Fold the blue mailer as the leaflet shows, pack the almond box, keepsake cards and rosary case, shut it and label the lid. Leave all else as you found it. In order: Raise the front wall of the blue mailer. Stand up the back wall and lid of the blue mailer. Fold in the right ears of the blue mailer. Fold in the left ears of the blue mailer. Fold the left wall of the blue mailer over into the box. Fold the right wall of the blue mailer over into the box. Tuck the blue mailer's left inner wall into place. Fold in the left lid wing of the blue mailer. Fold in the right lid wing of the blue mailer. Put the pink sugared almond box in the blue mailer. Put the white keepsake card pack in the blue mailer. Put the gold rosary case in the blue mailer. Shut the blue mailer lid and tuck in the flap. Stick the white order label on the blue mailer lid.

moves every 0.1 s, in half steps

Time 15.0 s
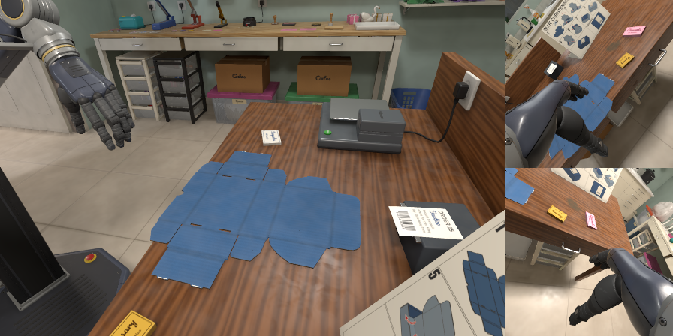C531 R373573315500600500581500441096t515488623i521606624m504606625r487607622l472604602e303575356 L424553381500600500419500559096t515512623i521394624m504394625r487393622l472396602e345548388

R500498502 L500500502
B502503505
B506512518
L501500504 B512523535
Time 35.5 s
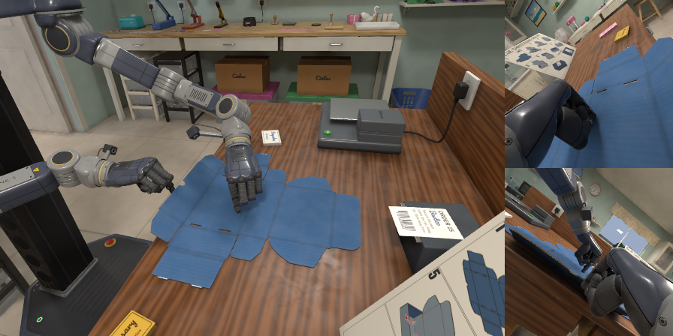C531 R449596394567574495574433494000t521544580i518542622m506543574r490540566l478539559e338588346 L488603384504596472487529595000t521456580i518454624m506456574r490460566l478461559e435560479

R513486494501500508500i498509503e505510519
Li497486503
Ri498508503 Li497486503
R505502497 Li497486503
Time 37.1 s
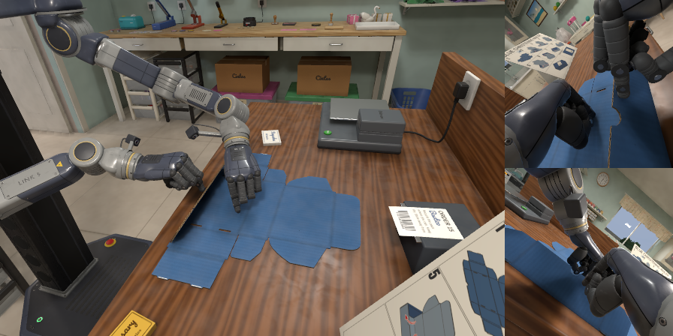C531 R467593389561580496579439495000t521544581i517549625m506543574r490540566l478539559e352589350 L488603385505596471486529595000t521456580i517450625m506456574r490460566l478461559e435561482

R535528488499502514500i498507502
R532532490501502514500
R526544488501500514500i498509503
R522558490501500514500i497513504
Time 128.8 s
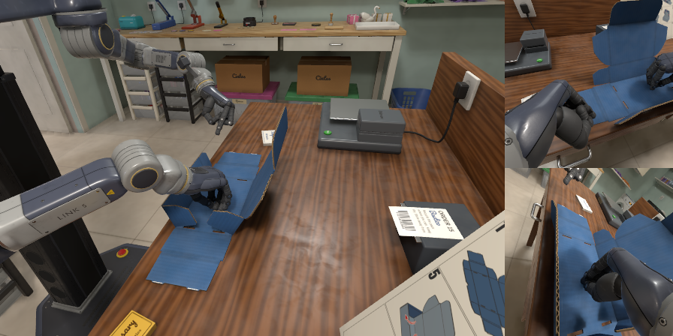C531 R472602386511599512565484574000t514546622i521550625m504548624r487551622l473553609e390572315 L471586451487582444403500523000t521456581i517452624m506456574r490460566l478461559e394547537

Lt497518538i499468505m498487534r499498526l501503515
Lt495546540i502455501m498457547r498471550l499490539
Lt496551524i504461497m498443536r498443547l493457546
Li504476496m500453514r499444525l493437526
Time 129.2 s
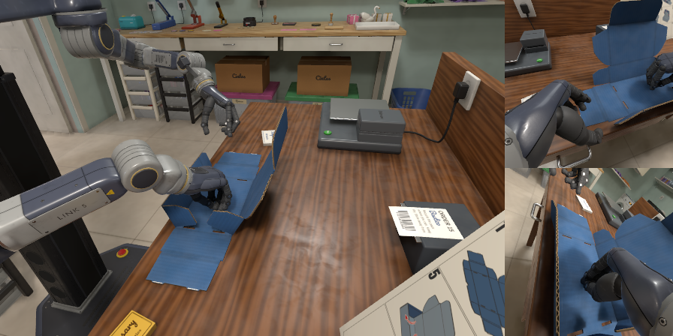C531 R472602386511599512565484574000t514546622i521550625m504548624r487551622l473553609e390572315 L471586451487582444403500523069t516496626i519408628m504417624r488432618l476449602e394547537

Lt499516498i502487497m500479502r499463503l497452503
Rt504522487i499484492m500494497 Lt499506498i501494498m500492499r500484498l500478494
Ri499485493m500495497 Lr500492499l501492496
Lt500490501i500509501m500508500r500509500l500509504
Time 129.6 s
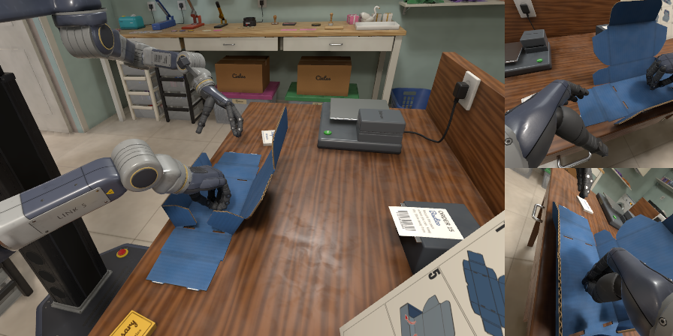C531 R472602387511599512565484574000t511545622i517551625m503548624r487551622l473553609e390572315 L471586451487582444403500523096t515512623i521397625m504394625r488394622l472400604e394547537

Lt500484501i500511500m500512500l500505503
Rt507523488i503484493 Lt500485501m500512500r500510499l500505502
Lt500495500i501504498m500510500r500509499l500503501
Rt507524489i502483493m502494497 Lt500497500m500505500r500504500l500504502
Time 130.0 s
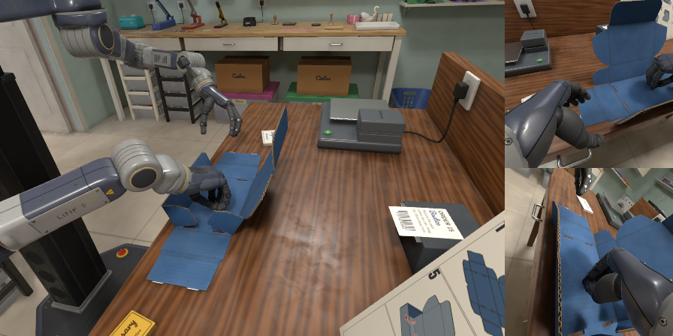C531 R472602387511599512565484574000t512546621i518551625m503549624r487551622l473553609e390572315 L471586451487582444403500523072t515496625i521409625m504409625r488408621l473409608e394547537

Ri501483492 Lm500499500r500504500
Lt500493500i500503500m500499500
Ri497484492m501493497 Lt500499500i500504500m500502500
Rt503515493i498489495m500496498 Lt500496500
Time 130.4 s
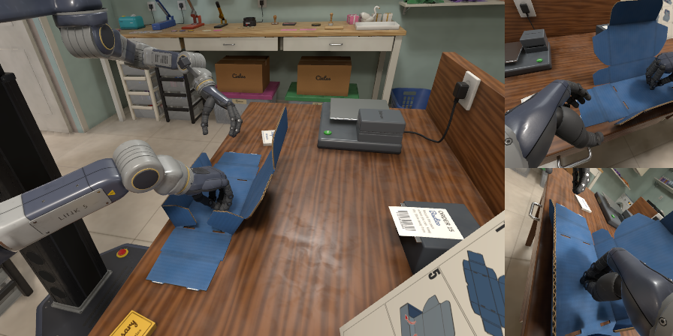C531 R473602386511599512566484574000t514548622i522550625m504549624r487551622l473553609e391572315 L472586451487582444403500523066t515491624i521412625m504410625r488412621l472410609e394547537

Rt502506496i498493497m500498499 Lt500502500
Rt501498500i499498500m499500501 Lm500501500
Rt500496500i499500500m499501501
Rt501502499i499497499m500500501 L495512485496500501500
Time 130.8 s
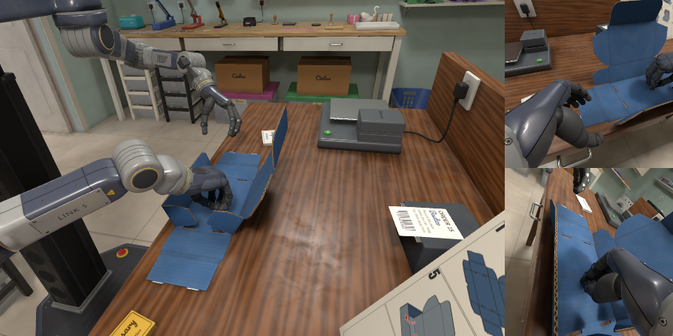C531 R473602386511599512565484574000t513545622i522550625m503549624r487551622l473553609e391572315 L472586451487582444403500523066t515493625i521413625m504412626r488412621l472410609e394547537

Rt503514494i499491496m501497499 L489536457489500502500
Rt505524488i498485493m501494497 L486546441487500504500
L490542441491498503500
Rt505522489m501494497 L499532449496498501500
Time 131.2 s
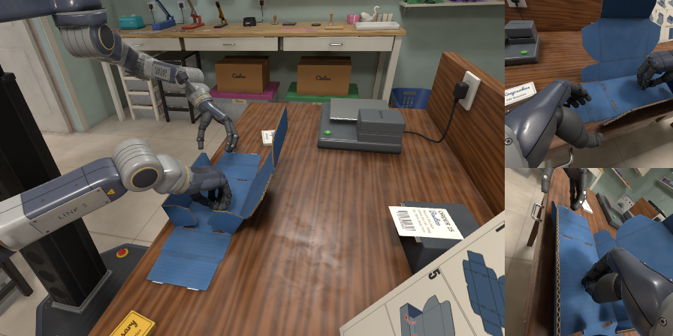C531 R472602387511599512565484574000t511547621i518550625m503549624r487551622l473553609e391572315 L469594440485577438403500523066t515493624i521413625m504412626r488412621l472410609e395557533

Rt507523489i501484493m502493497 L510520455
L523512463500500500500
L534506471
L539502476e547506486
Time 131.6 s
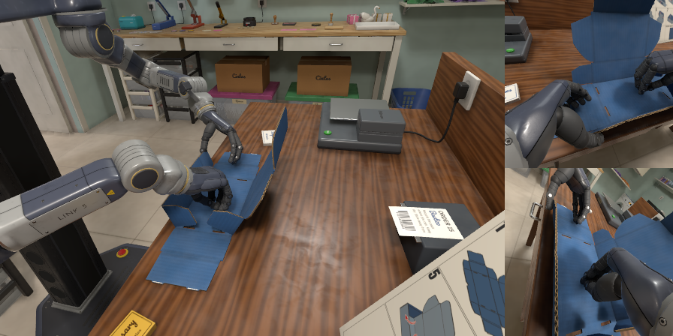C531 R473602386511599512565484574000t514548621i522550625m505550624r487551622l473553609e390572315 L473597431485577437403500523066t515494624i521413625m504412626r488412621l472410609e403563528

Rt503514493i498489495m499495498 L540500479
Rt502506497i499494497m499498499 L539500476
Rt501497501i500499500m499500501 L532500469
Rt501495501i500500501m500501501 L521500461
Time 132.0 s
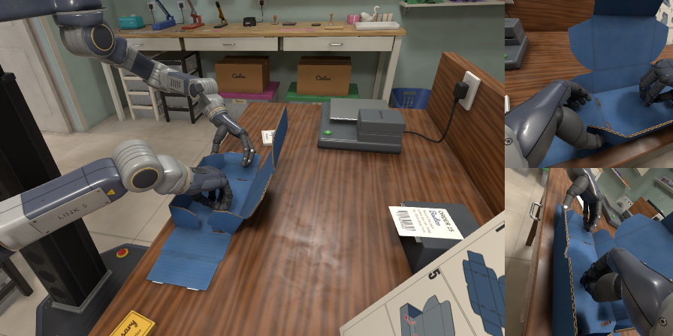C531 R473602386511599512566484574000t513546622i522550625m503549624r487551622l473553609e390572315 L482598426485577438403500523068t514495624i521413625m504412626r488412621l472410609e413564524

L510500455
Rt502507497i499495498m500498500 L498500453t502498500
Rt503519491i498488495m500495498 L490500454t502498500
Rt504523488i498485493m501494497 L480500454e511522475
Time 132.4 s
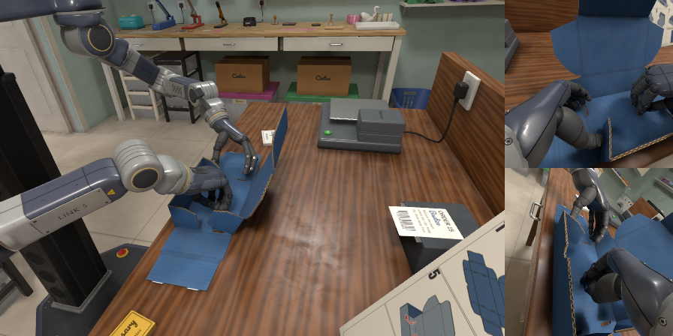C531 R473602386511599512566484574000t513547621i523549625m503549624r487551622l473553609e390572315 L482598416485577438403500523066t514493624i521413625m504412626r488412621l472410609e419568518

L473498457t503499500
L477500467
Rm502492497 L491500484
Rt508522490i502485493 Lt501501500
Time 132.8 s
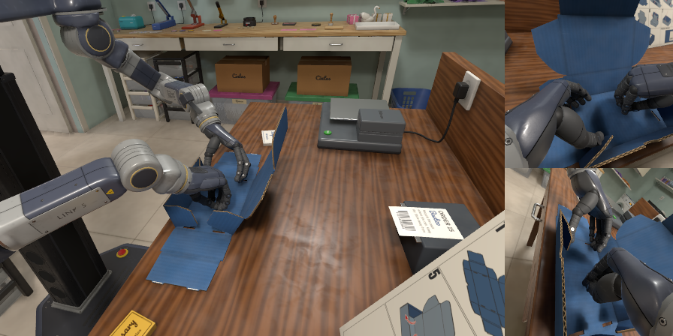C531 R472602387511599512565484574000t510548620i517549625m502550624r487551622l473553609e390572315 L478597409485577438403500523064t516492624i521413625m504412626r488412621l472410609e419572514

Lt500502500
Rt506514494i502490496m502495499
Rt503504497i500495498m501497499 Lt500502500
Rt501496500i500501500m500500501 Lt499502500
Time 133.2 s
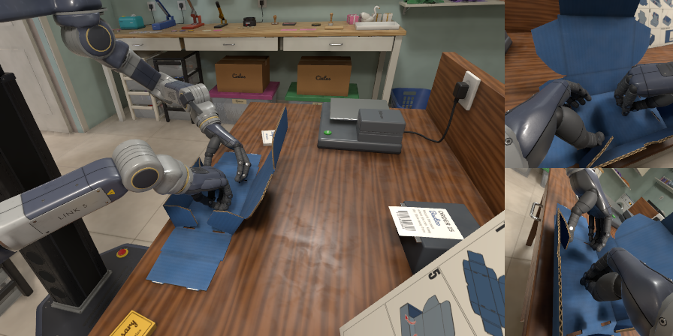C531 R473602386511599512565484574000t513549621i522548625m503550624r487551622l473553609e391572315 L478597409485577437403500523065t516492624i521413625m504412626r488412621l472410609e419572514

Rt501494501i501502501m500500501 Lt499503500
hold
Rt500496501m500501502
Rt500496501i501503501m499501502
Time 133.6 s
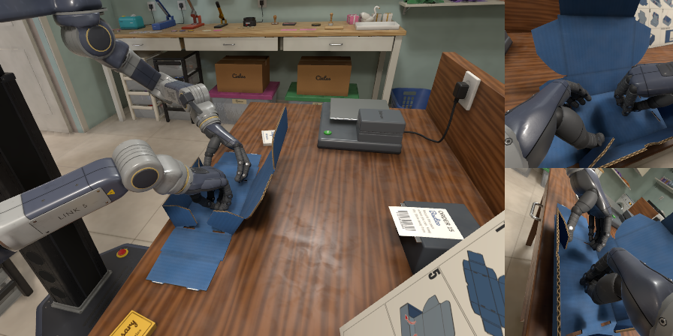C531 R473602386511599512565484574000t513545621i522548625m503550624r487551622l473553609e391572315 L478597409485577438403500523066t516494624i521413625m504412626r488412621l472410609e419572514

Lt499502500
Rm499502502
hold
Rt500496500i501504501 Lt499501500
hold
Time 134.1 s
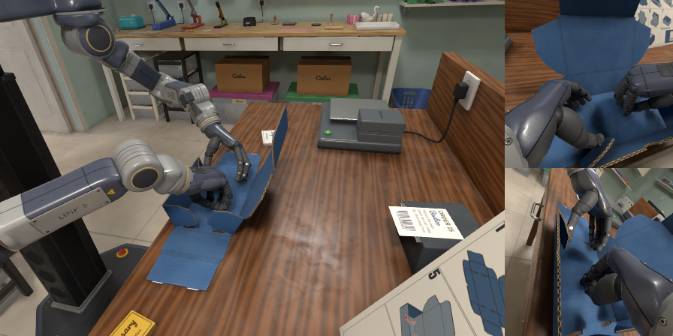C531 R473603387511599511565484574000t512544620i522547625m503550624r487551622l473553609e391572315 L478597409485577437403500523067t515495624i521413625m504412626r488412621l472410609e419572514

Ri502504501
Rt500497501 Lt499500500
Ri502505502
hold
L507500518
L521498551
